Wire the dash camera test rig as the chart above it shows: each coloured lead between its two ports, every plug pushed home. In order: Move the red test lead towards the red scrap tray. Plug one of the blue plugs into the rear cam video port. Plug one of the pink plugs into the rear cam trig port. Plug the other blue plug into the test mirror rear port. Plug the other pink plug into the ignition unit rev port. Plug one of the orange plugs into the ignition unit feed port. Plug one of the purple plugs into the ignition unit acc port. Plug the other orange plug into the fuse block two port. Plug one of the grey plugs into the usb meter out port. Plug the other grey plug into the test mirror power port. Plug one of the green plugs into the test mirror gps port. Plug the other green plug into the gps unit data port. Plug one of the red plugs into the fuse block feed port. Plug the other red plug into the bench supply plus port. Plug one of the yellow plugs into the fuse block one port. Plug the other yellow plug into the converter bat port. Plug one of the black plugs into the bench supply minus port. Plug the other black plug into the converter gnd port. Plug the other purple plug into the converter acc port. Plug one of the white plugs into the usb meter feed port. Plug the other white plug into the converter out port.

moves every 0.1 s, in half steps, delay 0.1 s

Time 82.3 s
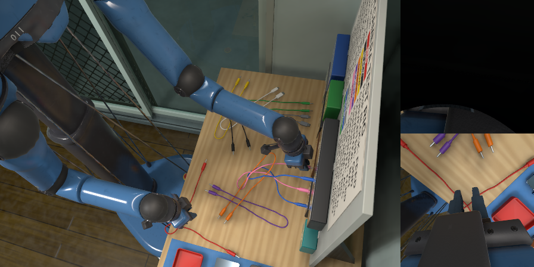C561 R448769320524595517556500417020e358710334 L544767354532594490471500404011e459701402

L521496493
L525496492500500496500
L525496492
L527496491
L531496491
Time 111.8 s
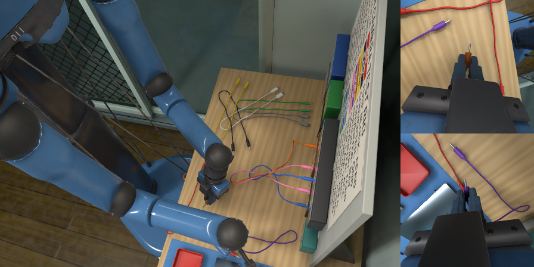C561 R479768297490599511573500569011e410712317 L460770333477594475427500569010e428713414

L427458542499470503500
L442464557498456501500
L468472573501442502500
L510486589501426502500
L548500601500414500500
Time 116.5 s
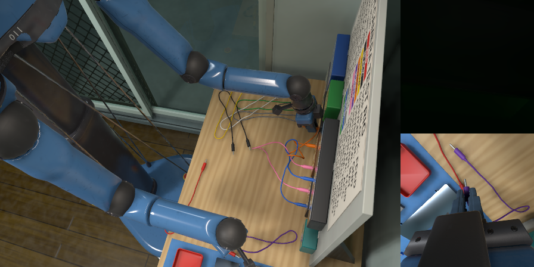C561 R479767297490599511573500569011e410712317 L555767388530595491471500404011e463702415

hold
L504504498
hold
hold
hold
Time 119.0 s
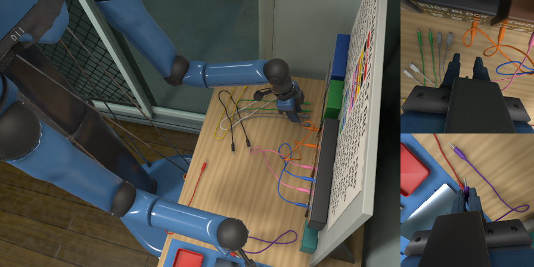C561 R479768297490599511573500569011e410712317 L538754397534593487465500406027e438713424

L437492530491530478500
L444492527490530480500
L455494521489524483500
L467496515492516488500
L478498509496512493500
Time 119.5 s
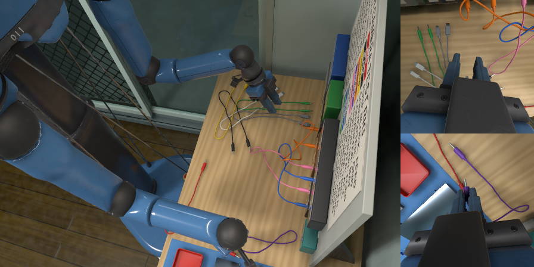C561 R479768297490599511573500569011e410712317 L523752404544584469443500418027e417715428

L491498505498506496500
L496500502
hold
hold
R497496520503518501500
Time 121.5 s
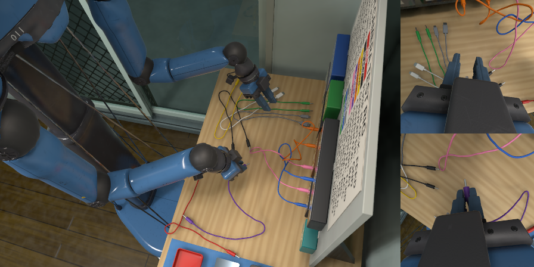C561 R496755356545587518537500407011e394715327 L521752405545583466440500420027e415715428

R572484557502564483500
R573484555502562481500
R579486545500556482500
R586492528500546487500
R595500505500528491500
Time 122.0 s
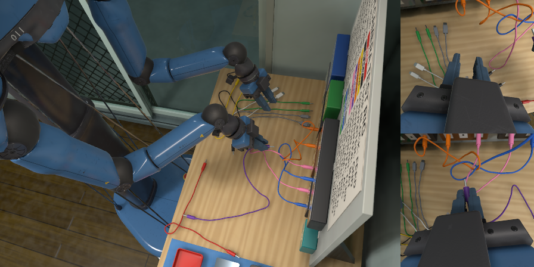C561 R517752370561578488481500402010e414710340 L521752405545583466440500420027e415715428

R598510485498512496500
R585524477500504500500
R565534478
R544536484
R526532489
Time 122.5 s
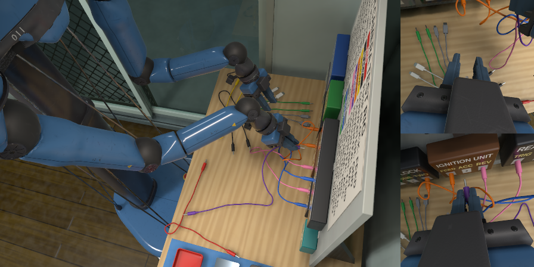C561 R539758366561577482472500404010e432701345 L521752405545583466440500420027e415715428

R514526493500500500500
R509522495
R508518498
R505516497
R505514497
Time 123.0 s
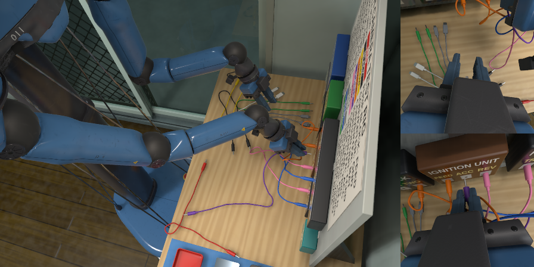C561 R543764365561577482472500404011e436698346 L521752405545583466440500420027e415715428

R504514498
R502508499
hold
hold
hold
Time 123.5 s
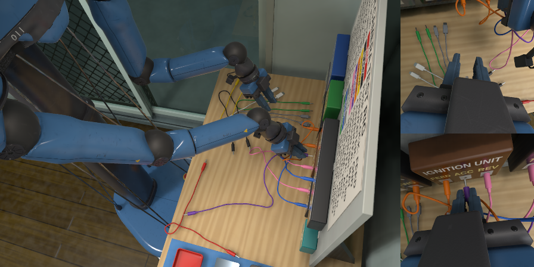C561 R544767365561577482472500404011e437697346 L521752405545583466440500420027e415715428

hold
hold
R502500499
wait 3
R500498500499500498500
R502500499499500494500
R504500498498500492500
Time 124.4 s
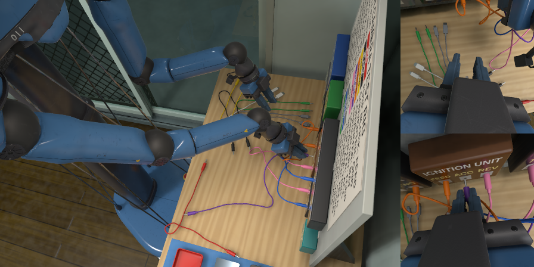C561 R544767365562576482472500404011e437697346 L521752405545583466440500420027e415715428

R507500496
R510500497
R515498494
R520498494
R523498493
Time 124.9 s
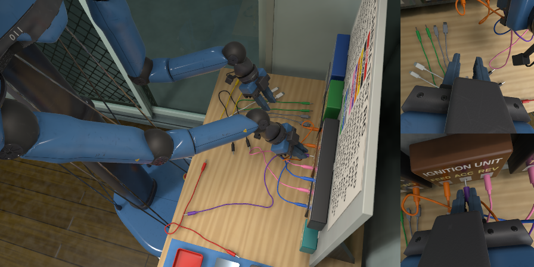C561 R544767364563575482472500404011e438696346 L520751405545583466440500420027e415715428

R527496491
R531494491
R535490489
R537488488499502494500
R502504499500500500500
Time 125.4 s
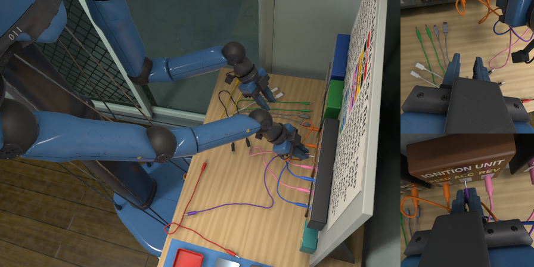C561 R546768364561577482472499404012e442693347 L520751405545582466440500420027e415715428

hold
hold
hold
hold
R500498500
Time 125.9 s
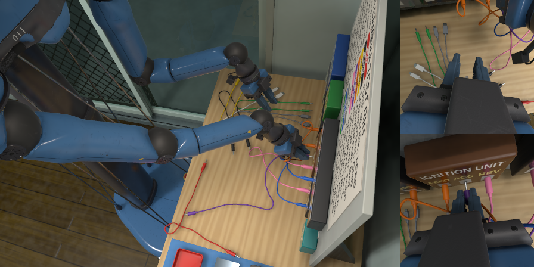C561 R546768364562577482472500404011e441694347 L521752405545583466440500420027e415715428

hold
R504500500
R506500499
R507500496
hold
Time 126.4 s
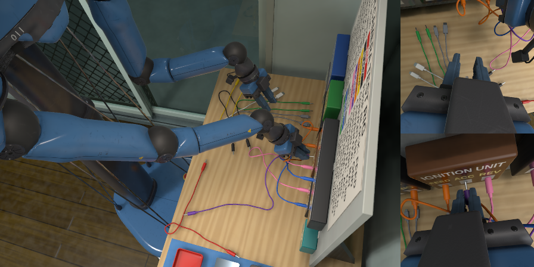C561 R546768364561577482472499404011e441693347 L521752405545583466440500420027e415715428

R504500500
hold
R504500500
hold
R506500499
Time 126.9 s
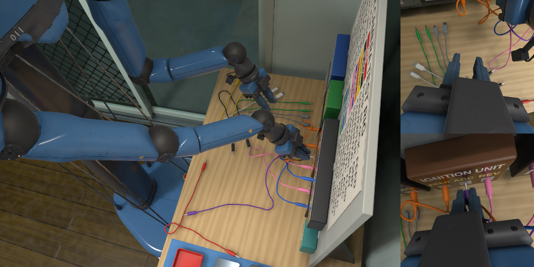C561 R546768363561577482472499404011e442693347 L520752405545583466440500420027e415715428

hold
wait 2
R507500501
hold
R506498499
hold
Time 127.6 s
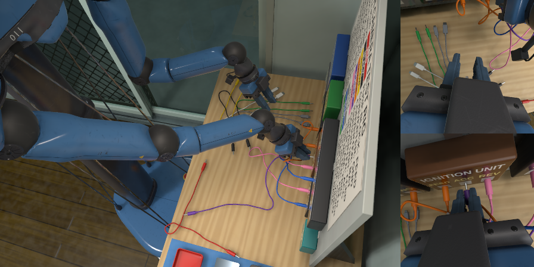C561 R547768363561577482472499404011e442693347 L520752405545583466440500420027e415715428

R508498498
R507500496
hold
R506498499
hold
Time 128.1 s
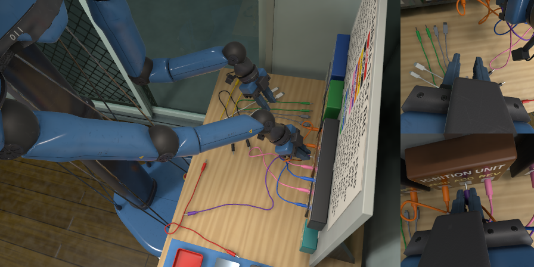C561 R547768363561577482472499404011e442693347 L520752405545583466440500420027e415715428

hold
R508498498
hold
R505500497499500498500
R507502496
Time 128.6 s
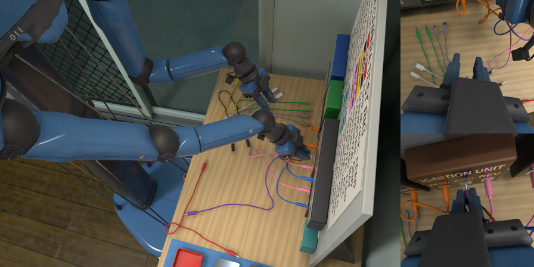C561 R547768363561577482472499404011e442693347 L520752405545583466440500420027e415715428

R508502498
R506504499
R507504501
R507502501
R507502501
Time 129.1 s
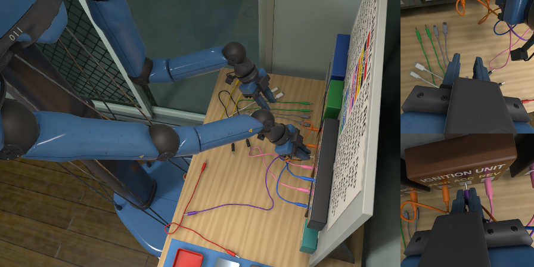C561 R547768363561577481472499404011e443692347 L520751405545583466440500420027e415715428

R508502503
hold
R506498503
hold
R508496503
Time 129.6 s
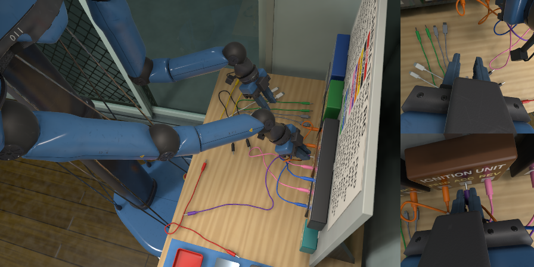C561 R547768364561577481471499404011e443692347 L521752405545583466440500420027e415715428

R507494501
hold
R507492501
R506492499
R507492496
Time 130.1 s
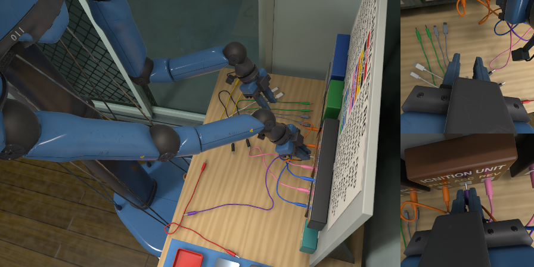C561 R547768363560577481472499404011e442693347 L521752405545583466440500420027e415715428

hold
hold
R508494498
hold
R508496498
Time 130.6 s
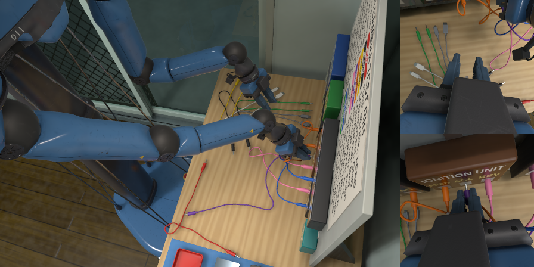C561 R547768363561577482472499404011e442693347 L520752405545583466440500420027e415715428

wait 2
R508496494501500497500
R508498494
R505500493
hold
R505502493
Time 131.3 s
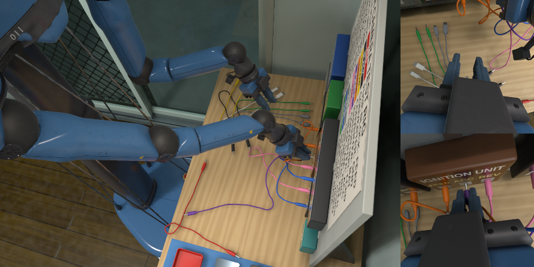C561 R547768363561577483473500404011e442693346 L520752405545583466440500420027e415715428

R505504493
R505506493
R506508495
hold
R505508497
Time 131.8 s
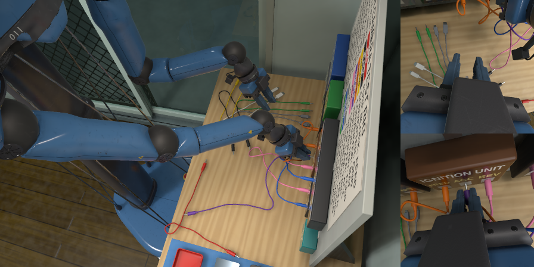C561 R547768363562576482473500404011e442693347 L520751405545583466440500420027e415715428

R505510497
R506508499
R505504502
R506504503
hold
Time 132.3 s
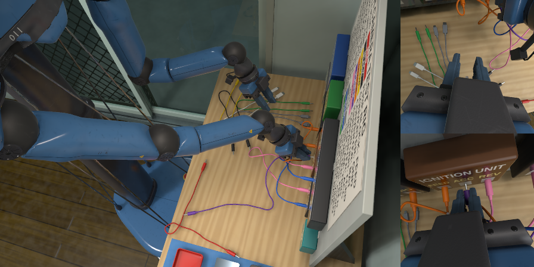C561 R547769363562577481472499404011e443692347 L520752405545583466440500420027e415715428

R507500505
R508498507
R509496509
R509494509
R510492511
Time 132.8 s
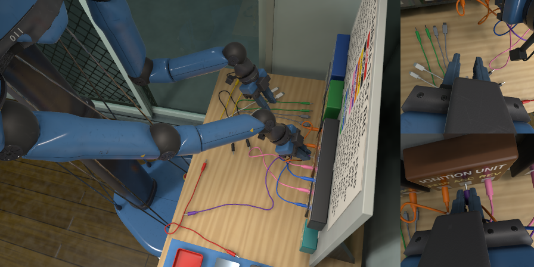C561 R547769363561577481471499404011e444691348 L520752405545583466440500420027e415715428

R510490511
R510486511
R509484509
R510486506498496496500
R511490503495496496500
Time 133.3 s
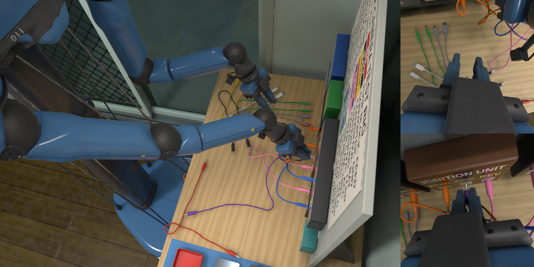C561 R547768364560578481471499404011e444692348 L521752405545583466440500420027e415715428

R510492502
R509494500498498496500
R508496498496498497500
R508498498
R507498496498500496500
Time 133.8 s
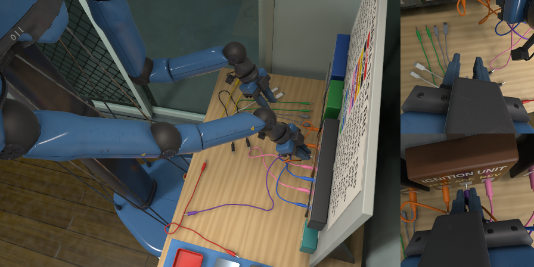C561 R547768363560577479472495404011e444691348 L520752405545583466440500420027e415715428

hold
R507496496
hold
R505496493499500498500
R506494490
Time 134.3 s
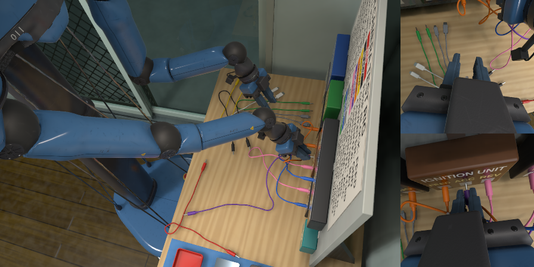C561 R547768363560577479472495404011e444692348 L520752405545583466440500420027e415715428

R504496491
R503496489
R504496487
R503496485
R502498483
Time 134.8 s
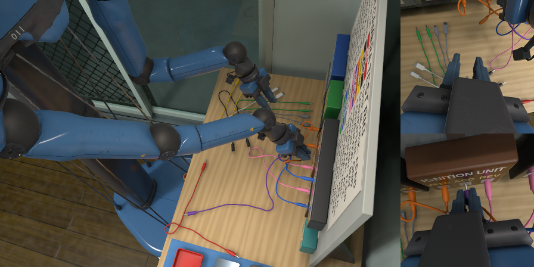C561 R547768363560577480474495404011e443693347 L521752406545583466440500420027e415715428

R502500481
R503502485499504498500
R503502489502504499500
R505502493505504497500
R506502495505504497500
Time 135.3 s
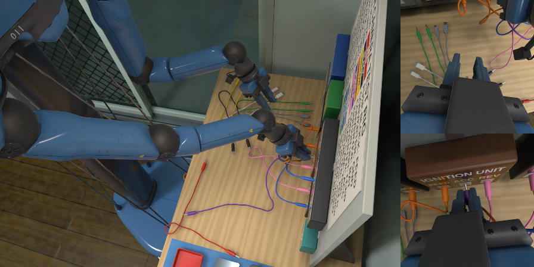C561 R547768363561577481474498404011e442693347 L520752406545583466440500420027e415715428

R507502496504504498500
R506502499504502498500
R506500499504502498500
R506500499
hold
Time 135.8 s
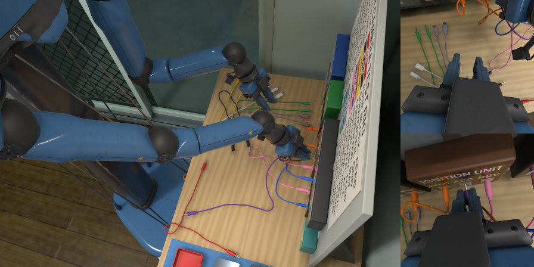C561 R547768363562577483472502404011e442693346 L520752405545583466440500420027e415715428

R505502497
hold
R505506497
hold
R505508497
R505510497
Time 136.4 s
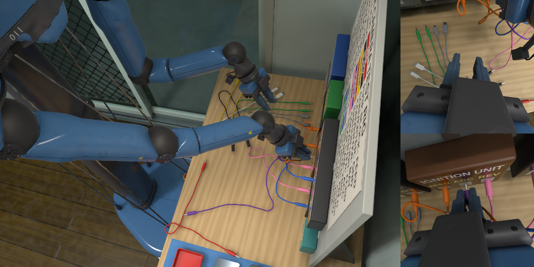C561 R547768363562576483472502404011e442693346 L520751405545583466440500420027e415715428

R505512497
R506512499
R504512500
hold
R504506495
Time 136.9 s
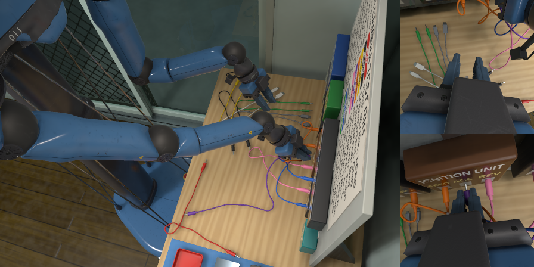C561 R547769363563576483472502404011e443693347 L520751405545583466440500420027e415715428

R504502495
R504502495498500501500
R503502496
R503500496
R504498495
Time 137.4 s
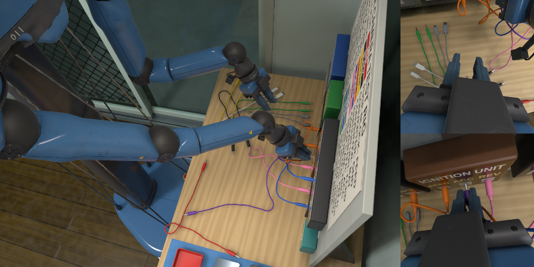C561 R547769363562577483472501404011e442693346 L520752405545583466440500420027e415715428

R504498495500500500500
R505498497502500499500
hold
R505498497501500497500
R506498499
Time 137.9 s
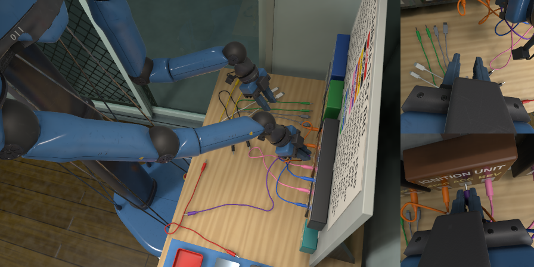C561 R547769363562577484472502404011e442693346 L520752405545583466440500420027e415715428

hold
R507500501
R508500503
R509498504
R510500506
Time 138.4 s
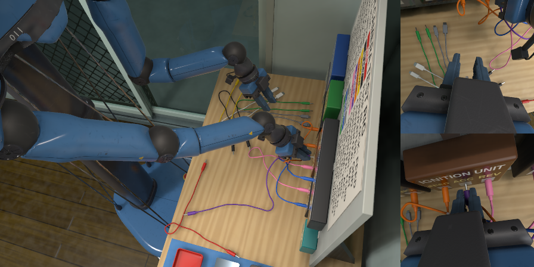C561 R547769363562577484472502404011e443693347 L520751405545583466440500420027e415715428

R509500509
R510498511
R512498514
hold
R511496512501496497500
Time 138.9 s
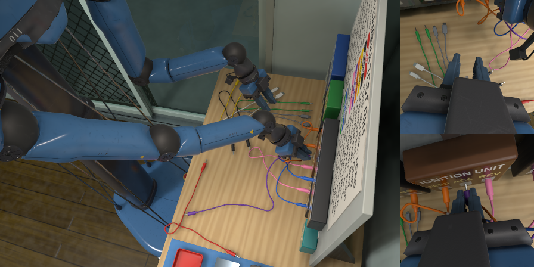C561 R547769363561577482470501405011e444691348 L520751405545583466440500420027e415715428

R509496509497496499500
R509494504496496500500
R507494501495496498500
R508494498495496498500
R507494496
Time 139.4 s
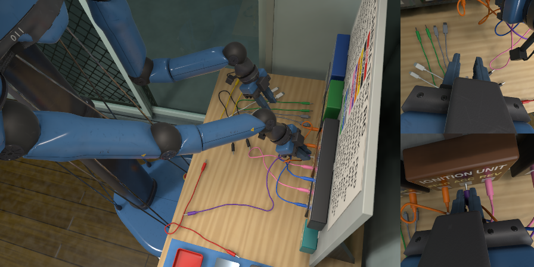C561 R547769363560577480471497404011e444691348 L521752405545583466440500420027e415715428

R506494495497498499500
hold
hold
R507496496500500496500
R507494496
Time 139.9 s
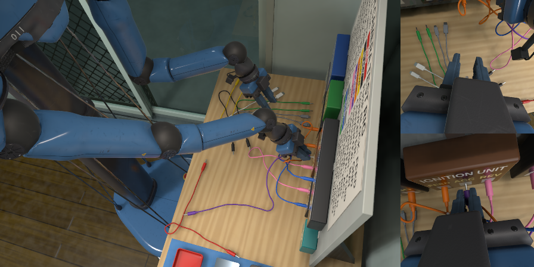C561 R547769363560577480472496404011e444691348 L521752405545583466440500420027e415715428

R507492496
R508490498
hold
R508488498
R508484498
R509482500
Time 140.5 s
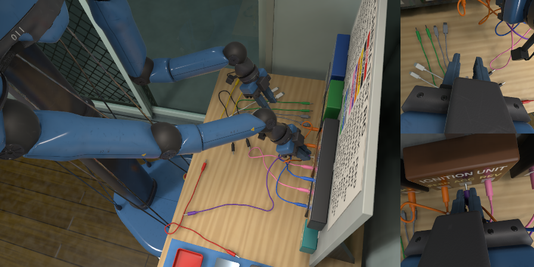C561 R547769363559578480472496404011e444691348 L521752405545583466440500420027e415715428

R509482500
hold
R508486498
hold
hold
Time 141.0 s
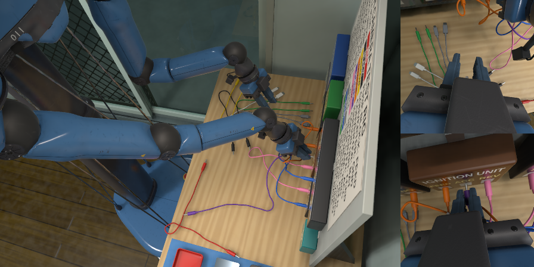C561 R547767363560578480472496404011e443692348 L521752405545583466440500420027e415715428

R507492496
R508494498
R508494498500500496500
hold
R506496499
R508496498
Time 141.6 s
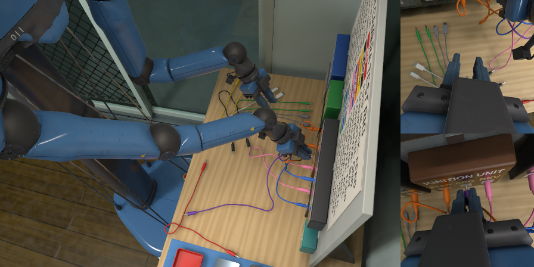C561 R548767363560577480472497404011e443692348 L521752405545583466440500420027e415715428

R508498498
R506498499500500500500
R506498499501500502500
R510498497
R512500496
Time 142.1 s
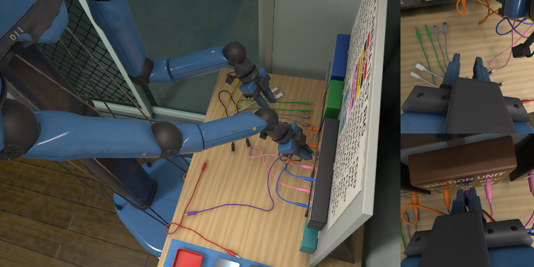C561 R548767363559578480472497404011e445690348 L520752405545583466440500420027e415715428

R512500496500500500500
R513500495
R513500495500500500500
R515500494500500500500
R515500494500500500500
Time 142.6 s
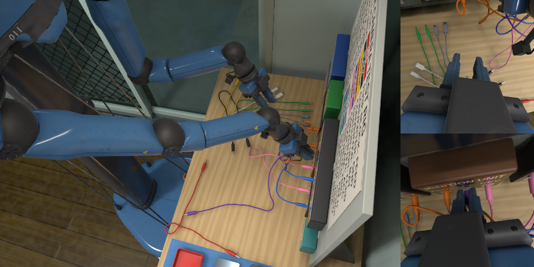C561 R549767363558579480472496404011e448687348 L520751405545583466440500420027e415715428

R515500494500500500500
R515498494501500502500
hold
R517498494
hold
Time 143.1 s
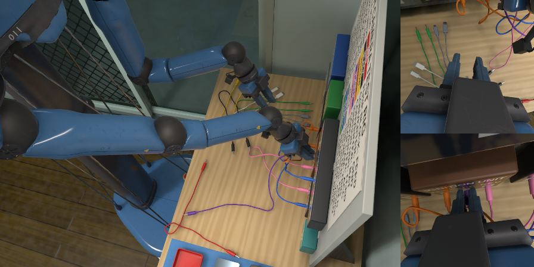C561 R549767363557580480472496404011e449686349 L520751405545583466440500420027e415715428

hold
hold
hold
R519500493
R520500492500500496500
R522500491
